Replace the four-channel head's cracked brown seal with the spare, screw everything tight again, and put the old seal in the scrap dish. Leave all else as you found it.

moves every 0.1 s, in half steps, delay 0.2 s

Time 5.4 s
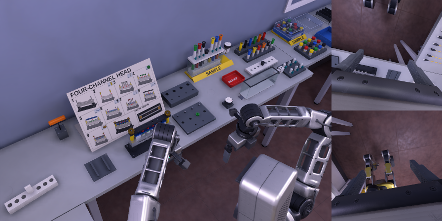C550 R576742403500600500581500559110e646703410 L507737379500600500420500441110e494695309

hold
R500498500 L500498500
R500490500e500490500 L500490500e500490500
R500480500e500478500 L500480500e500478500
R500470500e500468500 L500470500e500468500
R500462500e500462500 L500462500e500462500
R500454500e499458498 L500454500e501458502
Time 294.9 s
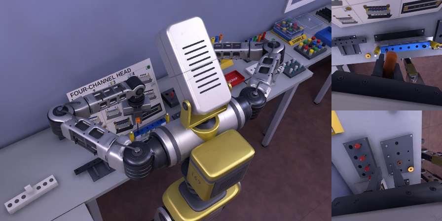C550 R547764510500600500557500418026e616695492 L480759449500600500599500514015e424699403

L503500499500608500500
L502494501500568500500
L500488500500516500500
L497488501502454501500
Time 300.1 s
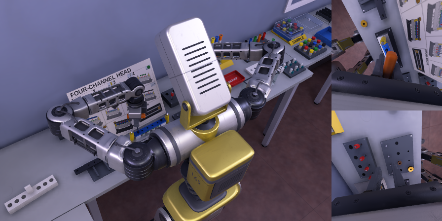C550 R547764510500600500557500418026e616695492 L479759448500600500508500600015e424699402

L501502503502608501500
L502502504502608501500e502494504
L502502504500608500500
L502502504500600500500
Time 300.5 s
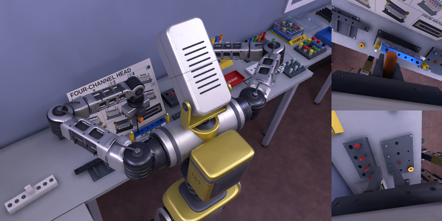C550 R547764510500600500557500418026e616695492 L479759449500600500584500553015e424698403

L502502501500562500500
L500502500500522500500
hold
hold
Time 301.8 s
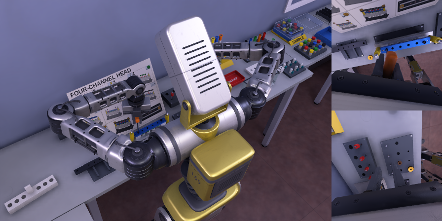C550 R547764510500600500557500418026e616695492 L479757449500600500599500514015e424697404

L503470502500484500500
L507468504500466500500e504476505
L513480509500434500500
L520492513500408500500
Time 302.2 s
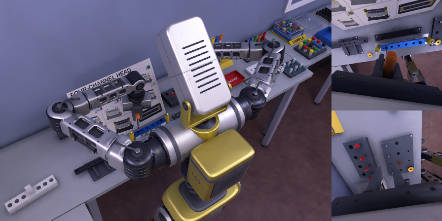C550 R547764510500600500557500418026e616695492 L480752450500600500597500523015e424695404

L523498516500396500500
L523500516500394500500e514492522
L523502513500392500500
L523500513500392500500
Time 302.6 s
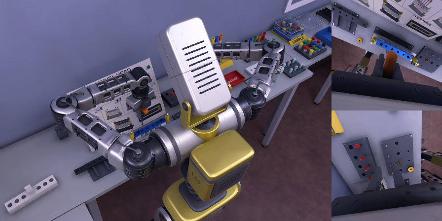C550 R547764510500600500557500418026e616695492 L485750452500600500560500580015e427693408

L523500513500392500500
L523500516500392500500
L523500516500392500500e519492522
L522500515500392500500e517486518
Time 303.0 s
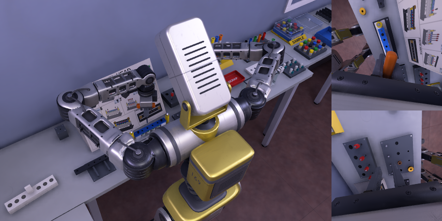C550 R547764510500600500557500418026e616695492 L490750455500600500482500598015e431692413

L522500515503394499500
L524500514500394500500
L523498516500392500500
L522500515500392500500
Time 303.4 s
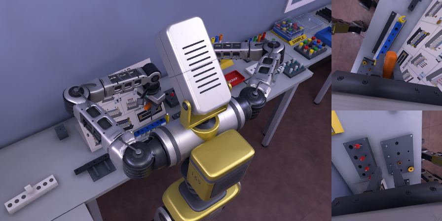C550 R547764510500600500557500418026e616695492 L495750459500600500416500555015e435690417

L522500515500392500500e519492518
L523500513500392500500e519486515
L524500514502392501500
L523500516500392500500
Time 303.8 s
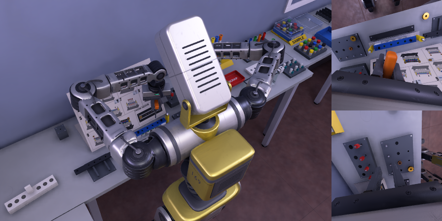C550 R547764510500600500557500418026e615695492 L500750462500600500406500466015e441688422

L522498515501396498500
L519502511501404498500
L513510509500432500500e515494510
L508520506500464500500e512498508
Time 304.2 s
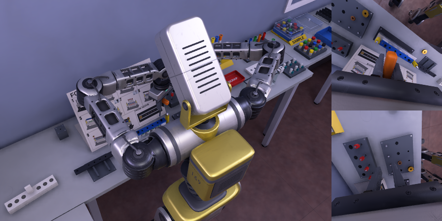C550 R547764510500600500557500418026e616695492 L505750465500600500450500414015e444688425

L503522502500484500500e504512505
L500522500e501514503
L500514500
hold
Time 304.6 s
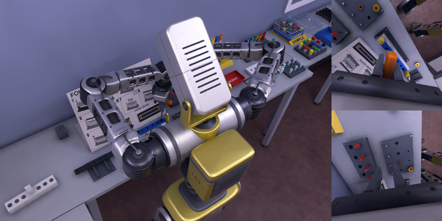C550 R547764510500600500557500418026e616695492 L506755466500600500474500404015e447689427

hold
hold
L498504499
L498512499
L500514500
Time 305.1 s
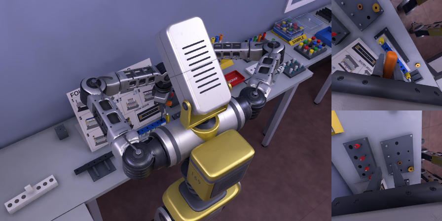C550 R547764510500600500557500418026e616695492 L506756466500600500473500404015e447689427

L500512500
hold
hold
hold
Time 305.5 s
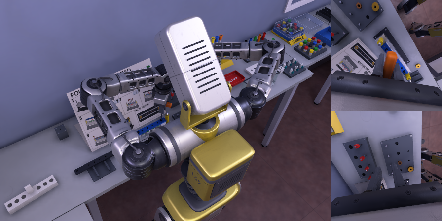C550 R547764510500600500557500418026e616695492 L506758465500600500473500404015e447690427

L501506503500474500500
L501506503500452500500
L501506503502464501500
hold
hold
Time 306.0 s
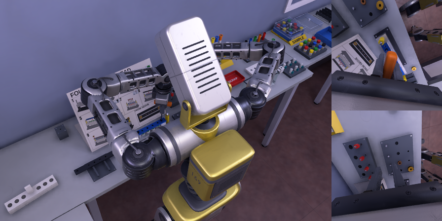C550 R547764510500600500557500418026e616695492 L506758466500600499494499400015e447690427

hold
L499506502501472498500
L498506503501452498500
L499506502501464498500
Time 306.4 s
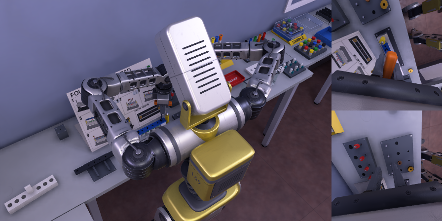C550 R547764510500600500557500418026e616695492 L506758466499600500496500400015e447690427

hold
hold
L499506502500500500500
hold
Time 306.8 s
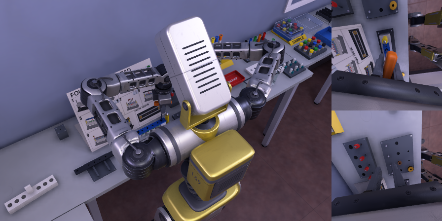C550 R547764510500600500557500418026e616695492 L506758466500600500520500402015e447690427

L499500502
L500494500500506500500
L500492500500538500500e500494500
L501496498500574500500e500496500
L501500496500588500500
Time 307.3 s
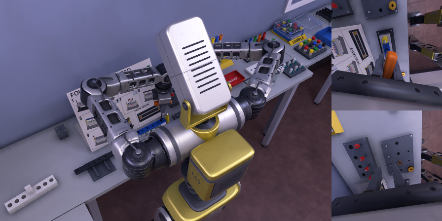C550 R547764510500600500557500418026e615695492 L506757466500600500508500400015e447690427

L501500496500590500500
L499498497500592500500
L499500497500586500500e498502499
L498500499500552500500
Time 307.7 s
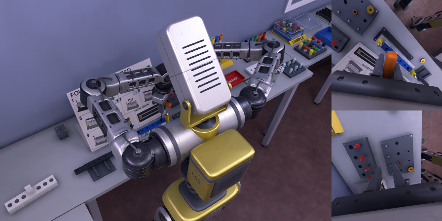C550 R547764510500600500557500418026e615695492 L506757465500600500443500418015e446691427

hold
L500506500500502500500
L500512500500496500500
L502510501500474500500
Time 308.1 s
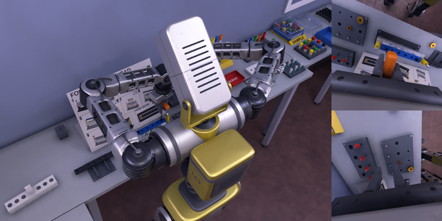C550 R547764510500600500557500418026e615695492 L506757465500600500426500433015e446691426

L501506503500454500500
L501506503500466500500
hold
hold
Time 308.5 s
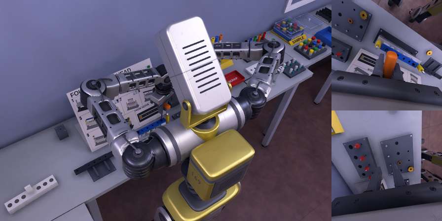C550 R547764510500600500557500418026e615695492 L506758465500600500441500419015e446692427

L499506502500472500500
L501506503500450500500e500498500
L501504503500464500500
hold
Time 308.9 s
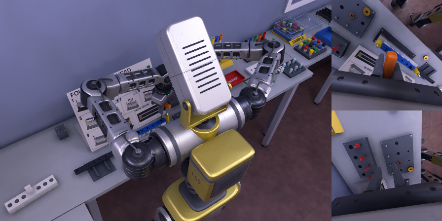C550 R547764510500600500557500418026e615695492 L506758465500600499459499409015e447692427

hold
L498502499503544499500
L499502497503592499500
L499502497500610500500e498502499
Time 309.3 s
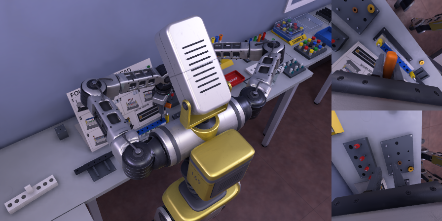C550 R547764510500600500557500418026e615695492 L506758465500600500450500413015e446692427

L497502498500612500500
L497502498500614500500
L496502499500614500500e497502498
L496502499500612500500
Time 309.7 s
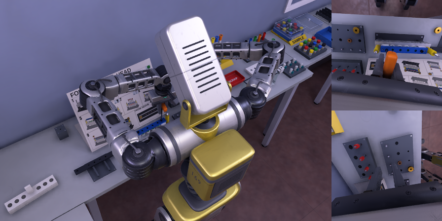C550 R547764510500600500557500418026e615695492 L506758465500600500402500480015e445693426

L494502501500612500500
L496502502500614500500e498502499
L496502502500614500500
L496502502502612501500
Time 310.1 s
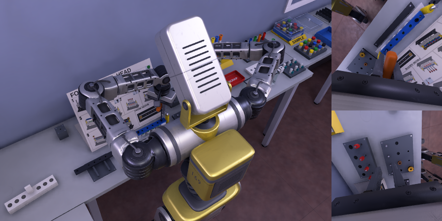C550 R547764510500600500557500418026e615695492 L505758465500600500421501561015e445693426

L498502503500612500500
L497502505500612500500e502498501
L499502504500614500500
L499502504502614501500
